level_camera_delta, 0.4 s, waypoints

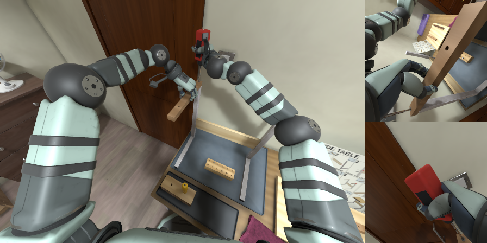R 54 180 591, -71 10 69, 69 -5 72, 6, tips 17 28 100, 17 50 102, 4 43 101, -10 50 101. L 25 332 448, 13 95 27, -91 1 42, 23, tips 13 -19 104, 21 -54 105, 6 -55 105, -8 -36 47. Base. Head 6 48. Camera 824, 0 74 67, 100 0 0

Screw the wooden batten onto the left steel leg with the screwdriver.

R501507502499503500494t504534481i500477489m499497499r500494498 L500502501500500500485t508452471i495525487m497523488r500500500 B500500500
